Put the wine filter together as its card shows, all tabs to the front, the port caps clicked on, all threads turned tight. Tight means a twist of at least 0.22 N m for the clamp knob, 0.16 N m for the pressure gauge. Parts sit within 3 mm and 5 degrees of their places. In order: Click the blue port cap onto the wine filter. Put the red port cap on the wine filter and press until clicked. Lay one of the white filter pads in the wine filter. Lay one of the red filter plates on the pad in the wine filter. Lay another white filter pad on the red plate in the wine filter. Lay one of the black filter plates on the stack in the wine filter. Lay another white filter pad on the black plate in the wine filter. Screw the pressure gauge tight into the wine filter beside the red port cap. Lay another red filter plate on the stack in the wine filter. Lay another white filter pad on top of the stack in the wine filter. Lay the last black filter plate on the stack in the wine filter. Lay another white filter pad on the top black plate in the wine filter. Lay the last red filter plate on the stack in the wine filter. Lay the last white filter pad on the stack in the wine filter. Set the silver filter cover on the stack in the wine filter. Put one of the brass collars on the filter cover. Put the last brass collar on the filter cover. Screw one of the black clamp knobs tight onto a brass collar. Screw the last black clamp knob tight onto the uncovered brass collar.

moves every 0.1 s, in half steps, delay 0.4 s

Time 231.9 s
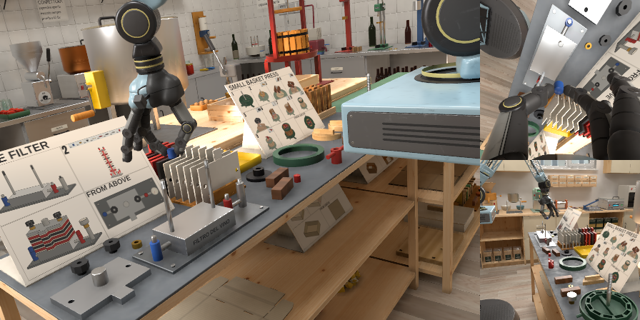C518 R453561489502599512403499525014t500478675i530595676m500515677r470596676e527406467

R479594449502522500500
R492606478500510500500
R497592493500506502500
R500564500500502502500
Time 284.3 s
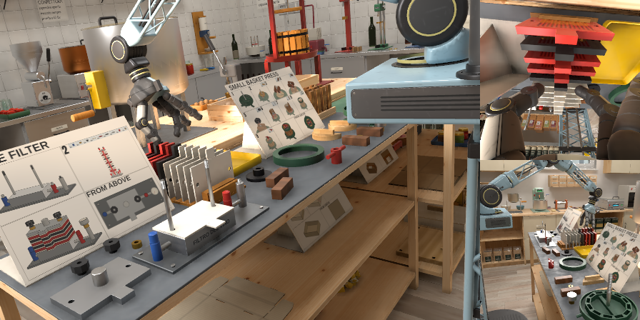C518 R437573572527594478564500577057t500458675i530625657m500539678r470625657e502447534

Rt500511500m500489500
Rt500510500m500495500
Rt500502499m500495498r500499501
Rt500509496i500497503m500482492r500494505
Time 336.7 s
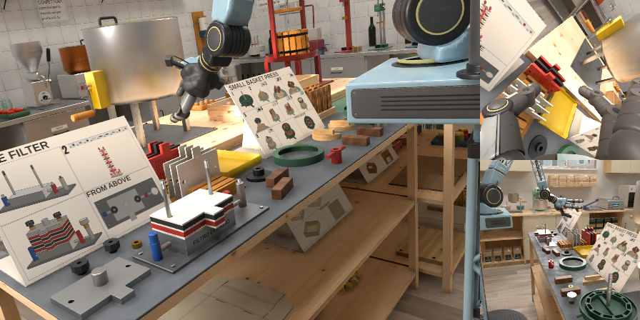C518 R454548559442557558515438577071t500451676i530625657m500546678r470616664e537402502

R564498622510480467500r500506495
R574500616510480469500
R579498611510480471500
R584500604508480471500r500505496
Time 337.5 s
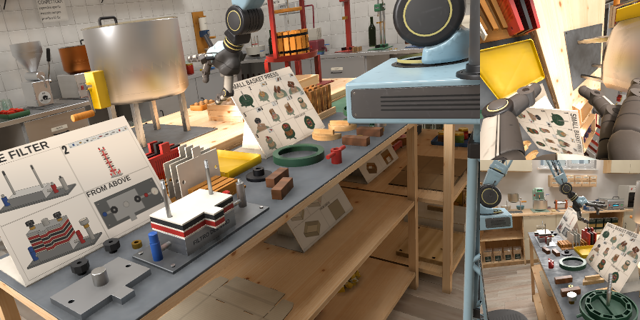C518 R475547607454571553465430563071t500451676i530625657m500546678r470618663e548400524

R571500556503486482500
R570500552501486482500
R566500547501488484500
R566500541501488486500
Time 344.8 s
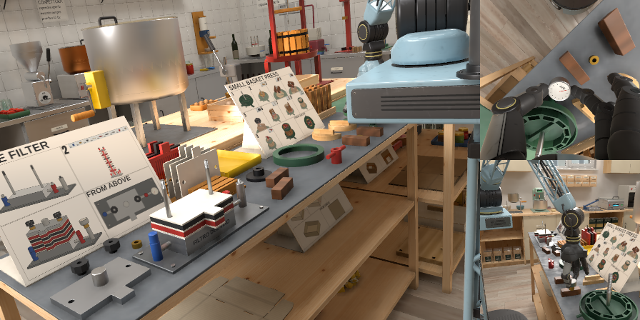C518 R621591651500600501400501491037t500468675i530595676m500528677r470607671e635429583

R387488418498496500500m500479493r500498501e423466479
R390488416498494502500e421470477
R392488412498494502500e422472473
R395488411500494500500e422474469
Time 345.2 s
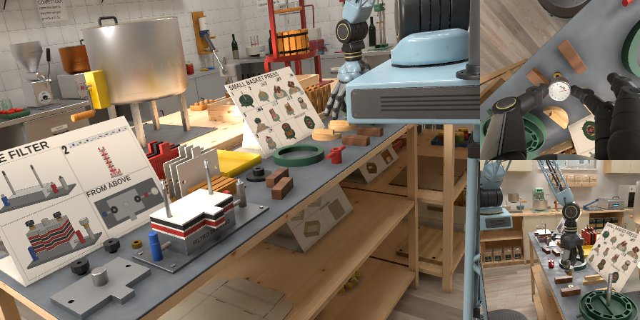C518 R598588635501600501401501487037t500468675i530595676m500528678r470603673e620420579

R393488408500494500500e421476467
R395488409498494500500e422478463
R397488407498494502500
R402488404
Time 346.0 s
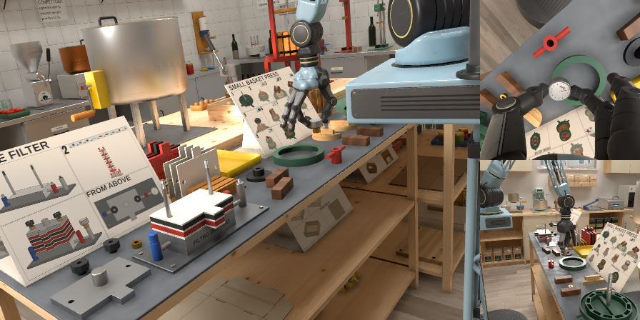C518 R556584602501600501402501480037t500468675i530595676m500528678r470601674e586408566

R412488394498494502500
R413488392500494500500
R413488392500494500500
R415488390
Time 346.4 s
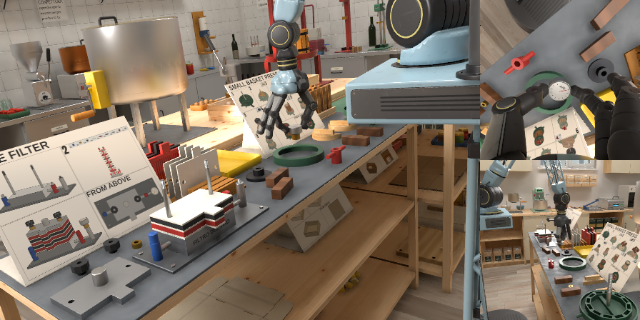C518 R536581581501600501403501477037t500468675i530595676m500528678r470601674e570405555

R417488391498496502500
R419488391498494500500
R419488391500494500500
R422492396500494500500
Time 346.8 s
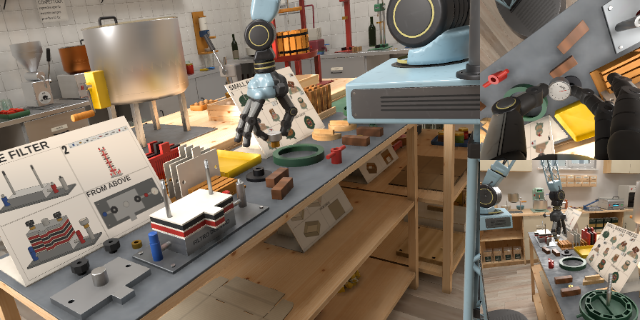C518 R515579557501600501404502472037t500468675i530595676m500528678r470601674e557403543

R433502412
R451514434498496502500
R473524462
R489528484
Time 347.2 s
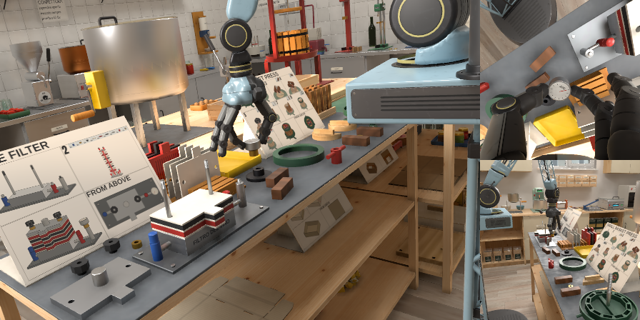C518 R500576537502600501405502470037t500468675i530595676m500528678r470601674e547403530

R498518498
R500506502
hold
hold
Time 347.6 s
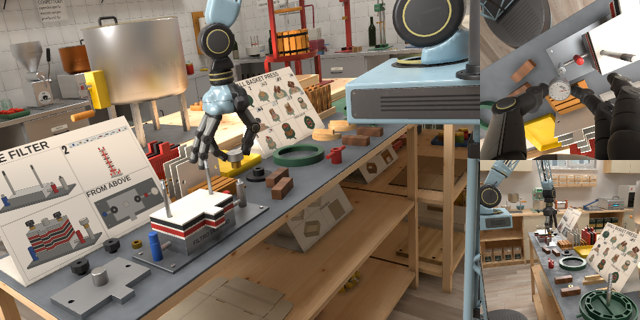C518 R487579520501600501406502467037t500468675i530595676m500528678r470601674e537406524

hold
hold
hold
hold
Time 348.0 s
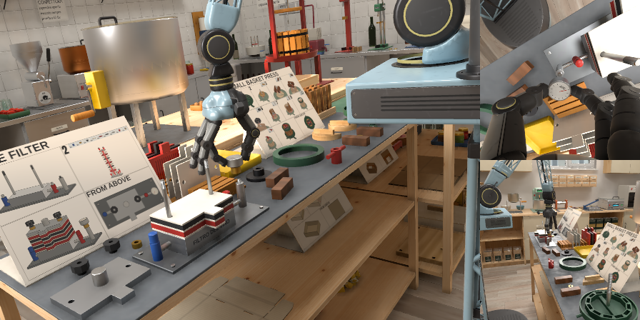C518 R487581520501600500406501467037t500468675i530595676m500528678r470601674e535407524

R503506493
R509512485498500498500
R507516483
R504512491
R503508496
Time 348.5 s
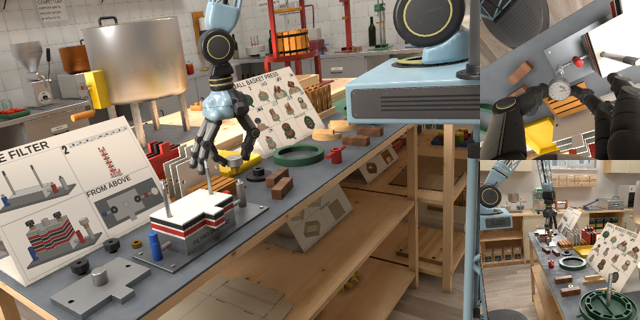C518 R486581520501600500406501467037t500468675i530595676m500528678r470601674e535407524

R502502498498500500500
hold
hold
R500500500
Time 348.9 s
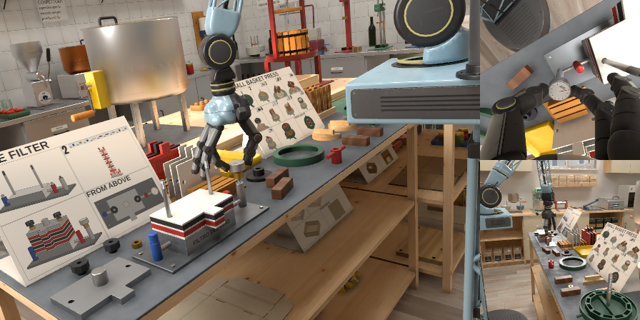C518 R488584517502600500406502467037t500468675i530595676m500528678r470601674e533409523

R500504500
R500508502
R500508502
R500508500
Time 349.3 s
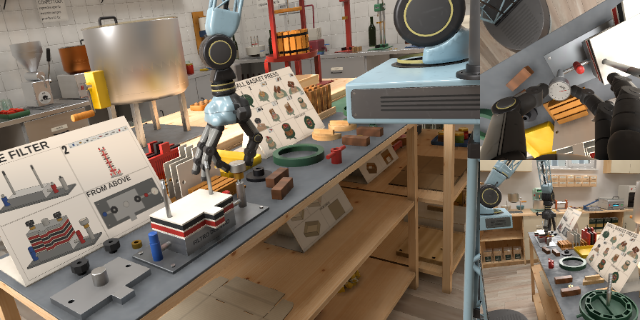C518 R488584517502600499406502466037t500468675i530595676m500528678r470601674e533409524

R500508500
R500508500
R500500500m500478493r500499500
hold
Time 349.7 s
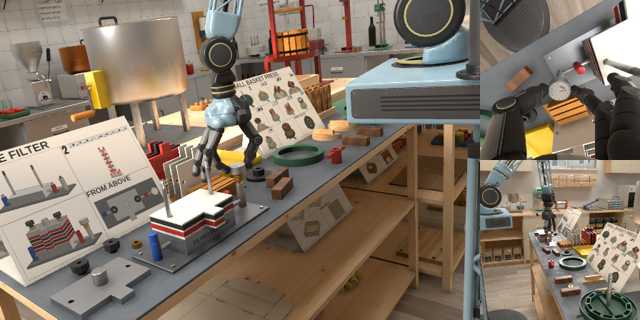C518 R488585517502600499406502467037t500468675i530595676m500528678r470601674e532410524

R500500500t500514496r500498501
Rr500497501
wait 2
R500500500502508502500t500515496m500477492r500497501
R500500500503520505500t500514496m500478493
R500500500504542503500
R500500500502562500500t500513497m500480494
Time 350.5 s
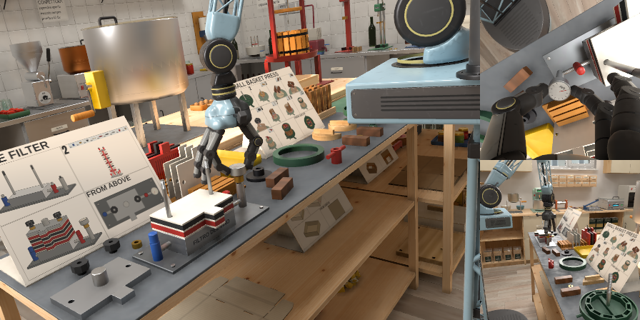C518 R488586517502600499406501467037t500467675i530595676m500528677r470598675e531410524

R500500500500582500500t500512497
R500500500500596500500m500481494
R500500500502604500500
R500500500502606500500t500512497m500482494
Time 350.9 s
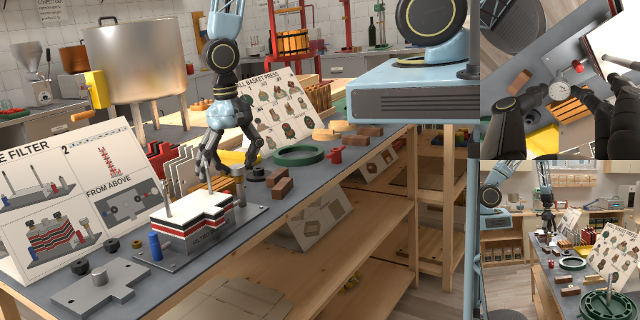C518 R488586517500600500402500481037t500467675i530595676m500528677r470595676e530410520

R500500500502606500500t500511497
R500500500500606500500
R500500500500604500500
R500500500500604500500
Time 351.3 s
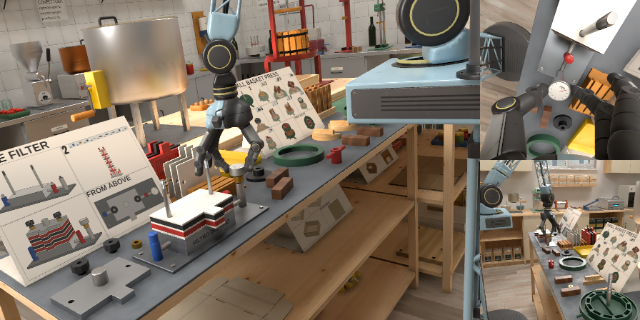C518 R488586517500600500406500535037t500467675i530595676m500528678r470595676e529409512

R500500500502604500500
R500500500502606500500
R500500498502606500500
R500502498500604500500
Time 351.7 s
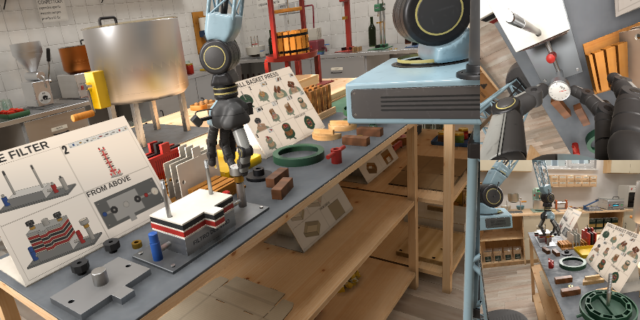C518 R488586517500600500465500594037t500467675i530595676m500528678r470595676e527409504

R498500498500604500500
R498500500500604500500
R498502498502604500500
R498500498502604500500
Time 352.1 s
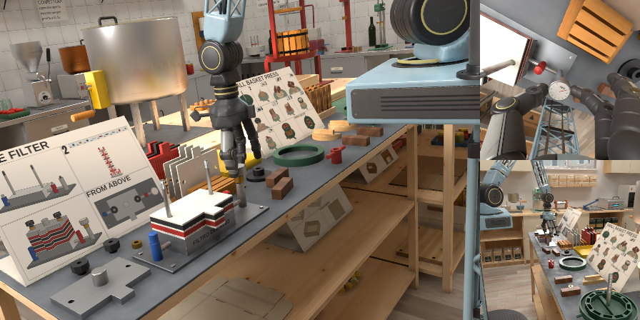C518 R488586517500600500539500592037t500467675i530595676m500528678r470595676e525409495

R498500498500606498500
R498502498500606500500
R498500498500604500500e489518449
R500500498500604500500
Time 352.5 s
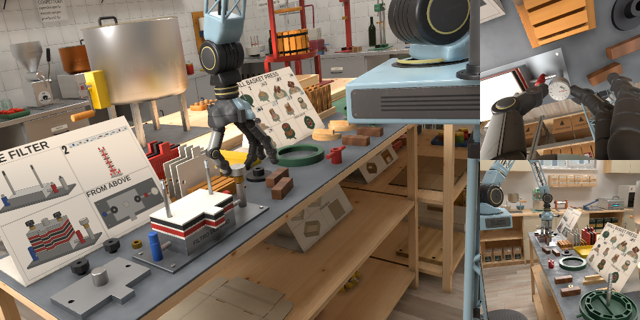C518 R489586517500600500591500541037t500467675i530595676m500528678r470595676e523411485

R498502500500602498500
R498500498500596498500
R498500498500564500500
R500502500500528500500
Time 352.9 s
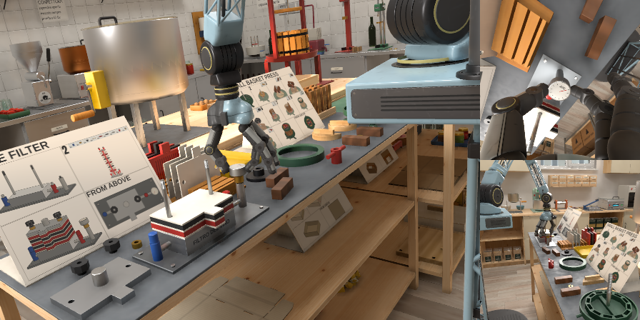C518 R489586517500600500595500468037t500468675i530595676m500528678r470595676e521414474

hold
hold
R500500498500496500500t500509498m500484495
Rt500504499m500494498e500506490
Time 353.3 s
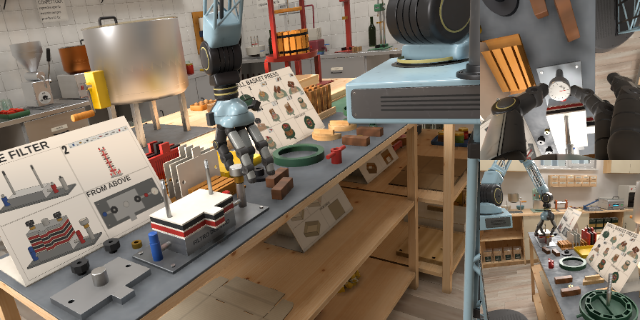C518 R488586517500600500557500418037t500467675i530595676m500528678r470595676e519419464

R500502498500496500500t500499500m500501500e497510481
R500502498500494500500e495510481
R500500500500484500500t500499500m500501500e499502496
R500500500500468500500m500501500
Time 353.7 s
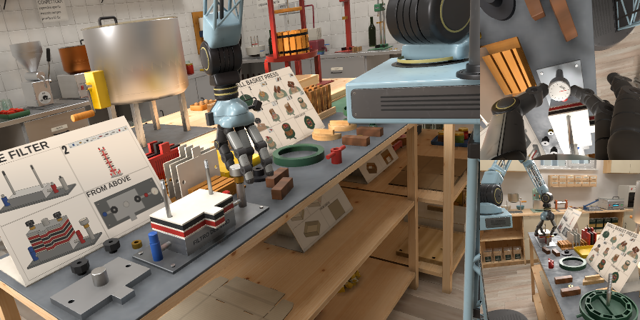C518 R488586517500600500555500416037t500467675i530595676m500528678r470595676e519419464

R502500500500440500500t500498500m500503500
R502500502500414500500t500495500i500509496m500507500r500508496
R502500502500398500500t500494500i500519490m500506500r500517491
R500500502498394500500t500496500i500520489r500517491
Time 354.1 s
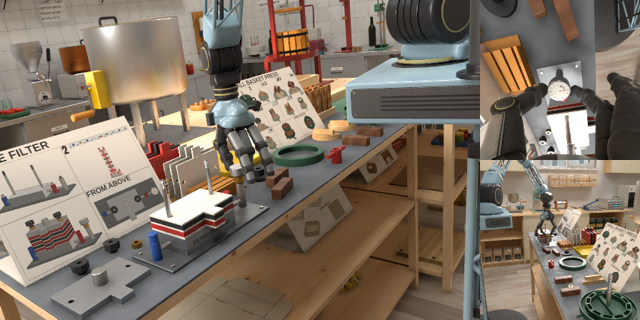C518 R488587517500600500558500418041t500465676i530595676m500529678r470595676e519420461

R500498502498392500500t500499500i500517488r500516490
R502498502500392500500i500512491r500514489
R502500502500390500500i500509493r500511491
R502500500500388500500i500506495r500508494
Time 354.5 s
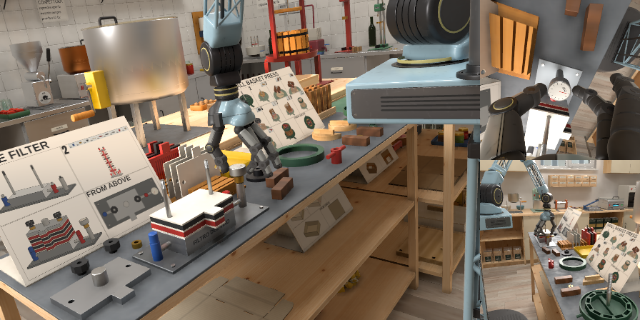C518 R488587517500600501593500462050t500462676i530603672m500535678r470602673e520416469

R498500502498388500500
R500498502498390500500i500502498
R500500502498390500500
R500500500500390500500
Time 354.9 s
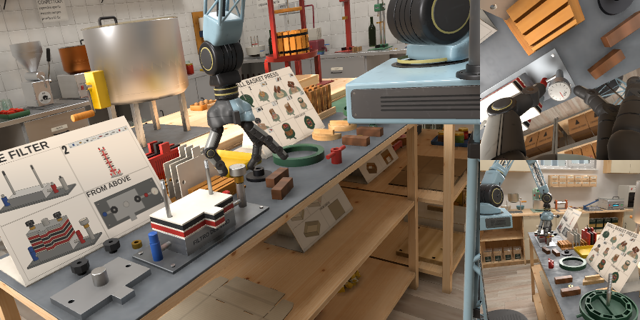C518 R488587517500600501596500529053t500461675i530621661m500537678r470619662e522413481

R500500500500390500500
R500498500498390500500i500503497
R500500502498390500500
R498500502498390500500
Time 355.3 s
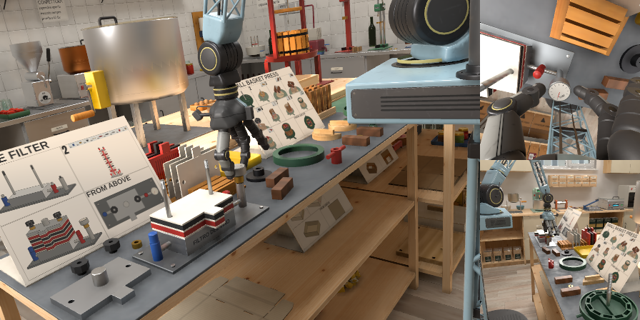C518 R488587517500600501546499589053t500461675i530623659m500537678r470624657e524410492

R500500500498390500500
R500500498498390500500
R502500500500390500500
R500500500500390500500
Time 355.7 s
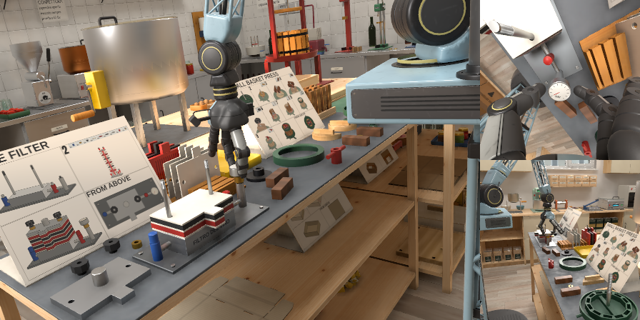C518 R488587517500600501459499591053t500461675i530623659m500537678r470624657e526409501

R500500498498388500500
R500500500498390500500
R500500502500422500500
R500500500500464500500
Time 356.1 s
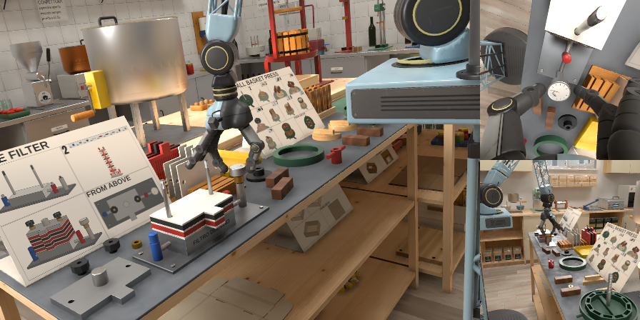C518 R488587517500600501406500535053t500461675i530622659m500537678r470624657e528409510

hold
hold
hold
hold
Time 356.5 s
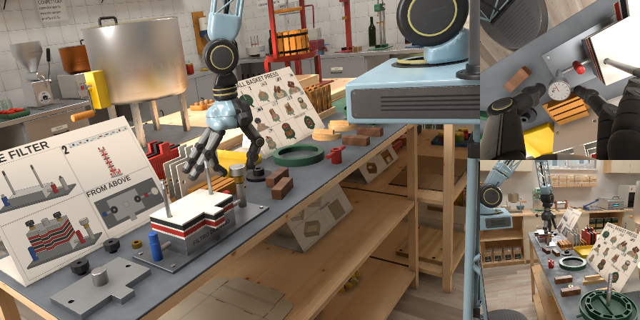C518 R488587517500600500405500468053t500461675i530622659m500537678r470624657e530410518

hold
R502500500
hold
hold
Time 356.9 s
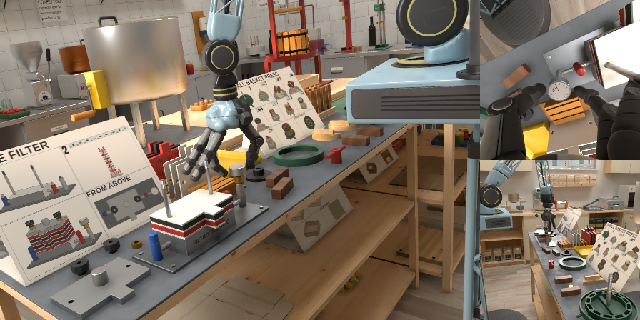C518 R488587517500600500408500461053t500461675i530622659m500537678r470624657e530410518

hold
R500500500500502500500t500502500i500502498m500498500
Rt500504500m500495500
R500500500500504500500t500504500
R502500500500508500500t500504500m500496500
R502500500500526500500t500504500m500496500
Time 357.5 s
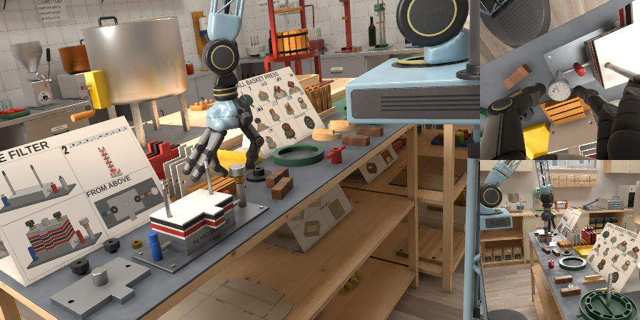C518 R488587517500600500408500461053t500461675i530622659m500537678r470624657e530410518

R500498500500548500500t500504500m500496500
R498498500500576500500t500504500
R500500500500596500500t500503499m500494498
R500500500500606500500t500512497i500499500m500482495r500495504
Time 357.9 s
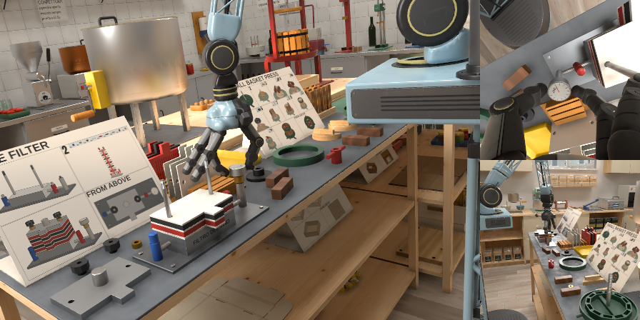C518 R488587517500600500407500464044t500464675i530621660m500532678r470624657e529410518

R500500500500610500500t500519494i500496504m500472489r500493506
R500500500502610500500i500493506m500473490r500493506
R502500500502608500500i500493505m500474491r500492506
R502500500502608500500t500517495i500493505m500476492r500492506
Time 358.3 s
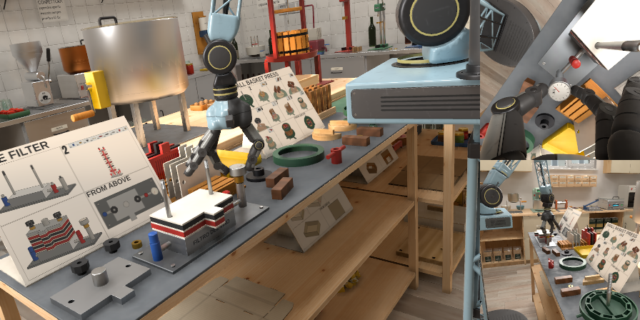C518 R488587517500600500401500512040t500466676i530621660m500530678r470624657e528409513

R502500500500608500500i500493504m500477492r500492506
R502500500500608500500t500515496i500493504m500477493r500492505
R502500500500608500500i500493504m500478493r500492505
R502500500500610500500i500492504r500493504
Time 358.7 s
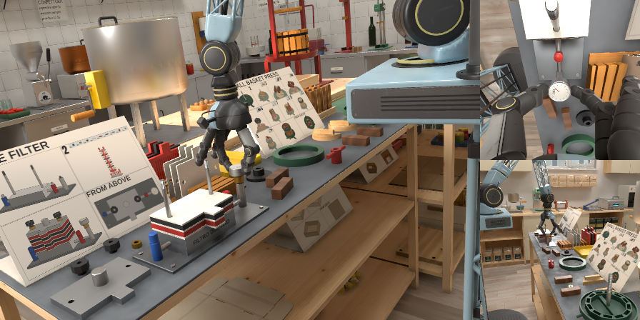C518 R488587517500600500431500572037t500468675i530616665m500528677r470618663e526409504

R500500498500610500500t500514496i500493504m500479493r500493504
R500500498502608498500i500494503
R500500498502608498500i500495502m500480494r500495502
R500500498500608500500
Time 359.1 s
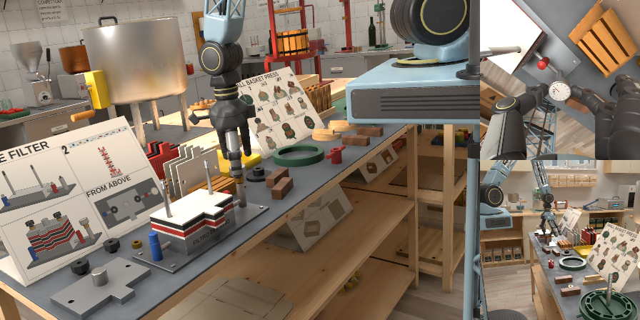C518 R488587517500600500511500599037t500468675i530606671m500528677r470607671e525410496

R502500498500608500500i500497501r500497501
R502500498500608500500t500513497r500496502
R500500498502608500500
R500500498500606500500
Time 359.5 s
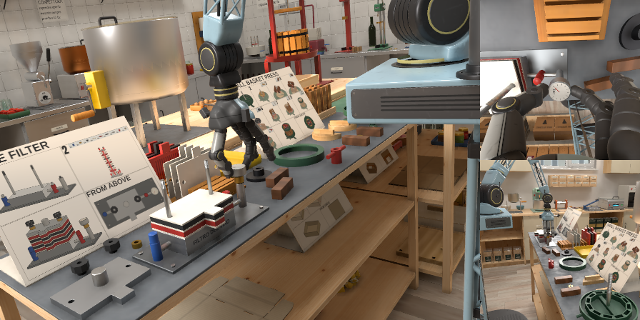C518 R488587517500600500578499562038t500468675i530598675m500529678r470600674e522412484

R500500498500604500500t500512497m500482495r500499500
R500500498500602498500
R501500496500600498500m500483495
R500502498500572500500t500511497m500484495
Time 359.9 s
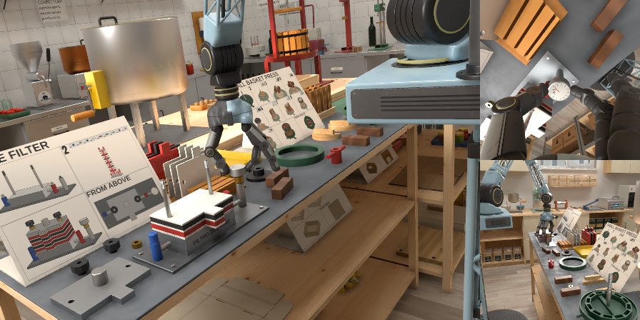C518 R489587517500600500600500499038t500468675i530595676m500529678r470596676e521415473

R500500498500532500500
R500500498500506500500m500485495
Rt500511497
Rt500510498m500487496
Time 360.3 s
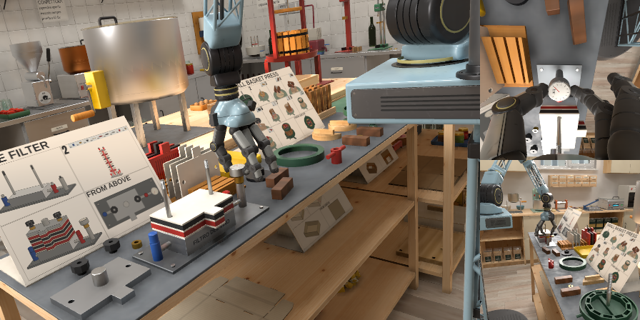C518 R488587517500600500567500425038t500467676i530595676m500528678r470594676e519420462

Rt500504499m500494499
R500500498500496500500t500501500m500501500
R500500498500494500500t500499500
Rm500501500
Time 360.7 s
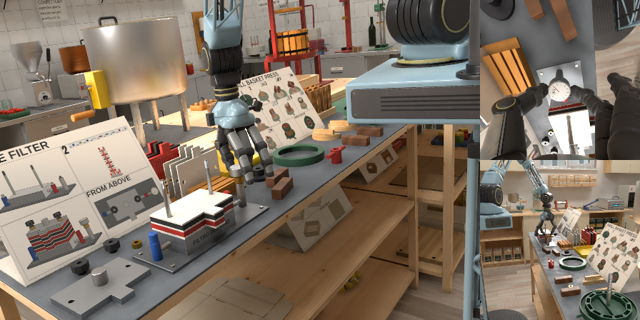C518 R488587517500600500554500416038t500467676i530595676m500528678r470594676e518421460

R500502500500486500500t500499500m500501500
R500502500500474500500t500499500m500502500
R502500500500450500500t500495500i500505497m500506500r500506497
R502498502500424500500t500494500i500516492m500506500r500518491
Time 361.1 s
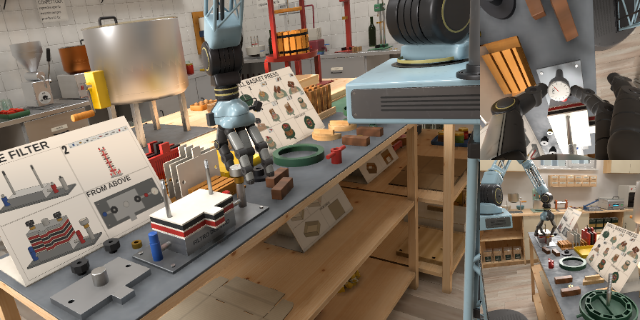C518 R488587517500600501556501417041t500465676i530595676m500530678r470594676e519421460

R502498502500406500500i500517491r500520489
R502500502500400500500t500499500i500520487r500519488
R500500502500398500500t500501500i500514490r500512491
R500500502500394500500i500511491r500510492
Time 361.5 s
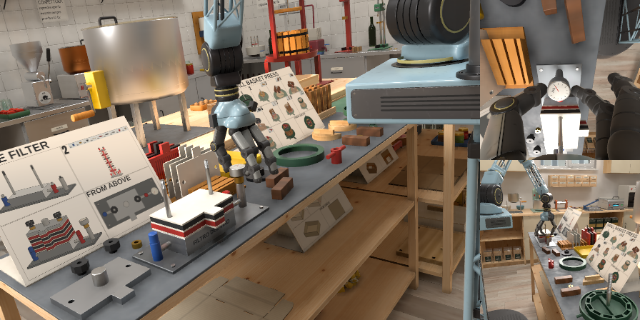C518 R489587517500600501575501434047t500463676i530597675m500533678r470597675e519419463

R500498502498390500500i500506495
R500498502498390500500i500503497r500504496
R500500502500390500500i500502498
R500500502500388500500
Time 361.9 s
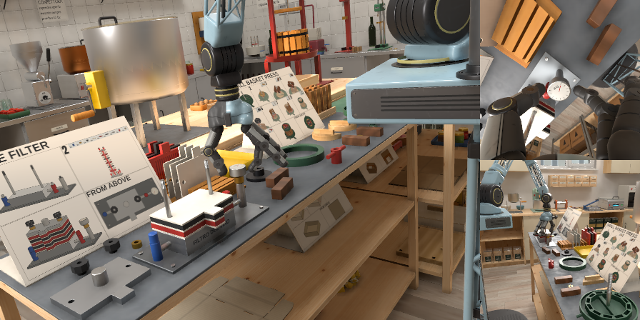C518 R489587517500600501600500500053t500460676i530620661m500536678r470619662e521415474

R500500500500388500500r500505496
R500500502498390500500r500505496
R500500500498390500500
R500498500500390500500r500502498
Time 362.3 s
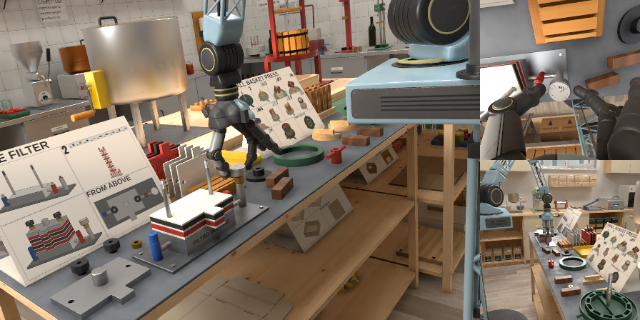C518 R488587517500600501570500571052t500461676i530624658m500536678r470621660e523412485

R500498500500390500500
R500500500498390500500
R500500502498390500500
R500500502498390500500
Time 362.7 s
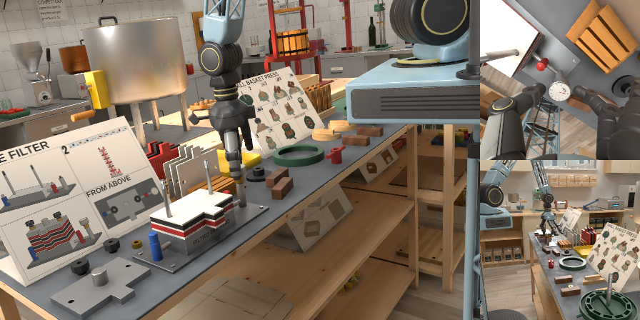C518 R488587517500600500498500600052t500461676i530624657m500536678r470625657e524410495

R500500498500390500500
R500500498500390500500
R500500498498390500500
R500500500498390500500
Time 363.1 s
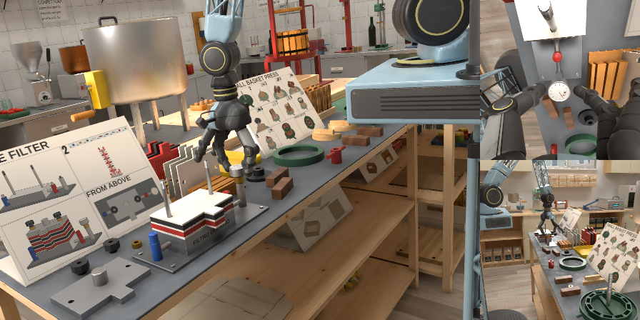C518 R488587517500600500427500568052t500461676i530624657m500536678r470625657e526409504

R500500500500402500500
R502500500500442500500
hold
hold
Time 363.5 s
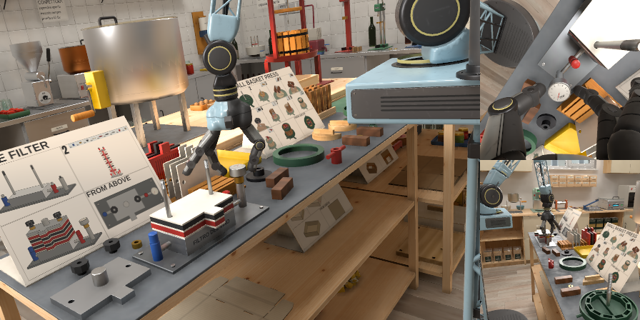C518 R488587517500600500400500496052t500461676i530624657m500536678r470625657e528409513

hold
Rt500503500m500497500
R500500500500502500500t500505500m500495500
R500500500500504500500t500505500m500495500
